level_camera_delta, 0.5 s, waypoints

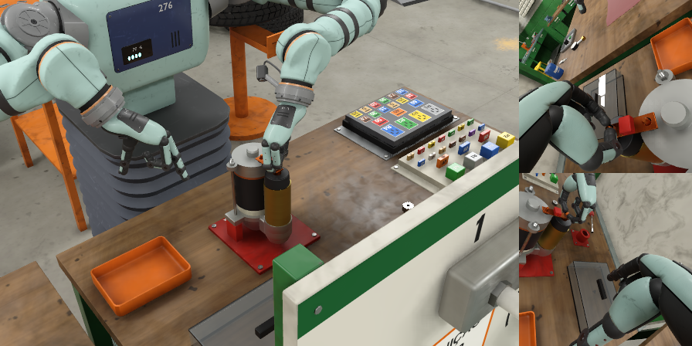R -178 535 724, 0 100 0, 98 0 -20, 60, tips 13 -11 103, 13 88 104, 5 37 63. L 10 609 825, 1 100 0, 39 0 92, 0, tips 15 -29 91, 15 -47 92, 6 -36 55. Base. Camera 795, -2 60 80, 100 3 0

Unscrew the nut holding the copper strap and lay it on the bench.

R500500499500500501499t500500500i500501500m500500500 L500501500500491501505t500503500i500497500m500500501 B500499500
